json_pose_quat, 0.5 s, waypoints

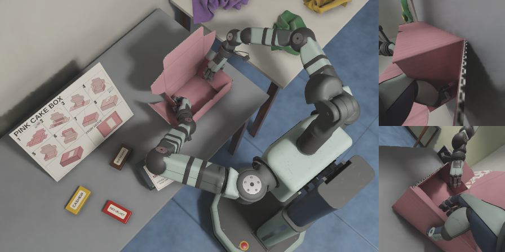R 561 -89 49, -1 5 -100, -6 100 5, 49, tips 12 10 104, 17 70 105, 4 73 105, -10 70 102. L 557 137 34, 74 24 -63, -27 96 6, 0, tips 12 -31 104, 21 -40 105, 4 -43 104, -10 -44 101. Base. Camera -32 560 1585, 28 -25 -93, -62 -79 2
{"right": {"position": [0.561, -0.089, 0.049], "rotation": [0.003, 0.030, -0.999, -0.026], "gripper": 0.049, "thumb": [0.012, 0.010, 0.104], "index": [0.017, 0.070, 0.105], "middle": [0.004, 0.073, 0.105], "ring": [-0.010, 0.070, 0.102]}, "left": {"position": [0.557, 0.137, 0.034], "rotation": [0.422, -0.111, 0.896, 0.084], "gripper": 0.000, "thumb": [0.012, -0.031, 0.104], "index": [0.021, -0.040, 0.105], "middle": [0.004, -0.043, 0.104], "ring": [-0.010, -0.044, 0.101]}, "base": [0.000, 0.000, 0.000]}

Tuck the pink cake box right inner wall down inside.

{"right": {"position": [0.563, -0.095, 0.039], "rotation": [0.006, 0.030, -0.999, -0.026], "gripper": 0.024, "thumb": [0.013, 0.018, 0.104], "index": [0.017, 0.063, 0.105], "middle": [0.004, 0.067, 0.105], "ring": [-0.010, 0.067, 0.102]}, "left": {"position": [0.559, 0.139, 0.021], "rotation": [0.437, -0.105, 0.889, 0.087], "thumb": [0.015, -0.051, 0.096], "index": [0.017, -0.031, 0.100], "middle": [0.004, -0.039, 0.102], "ring": [-0.010, -0.043, 0.101]}, "base": [0.001, -0.001, 0.000]}
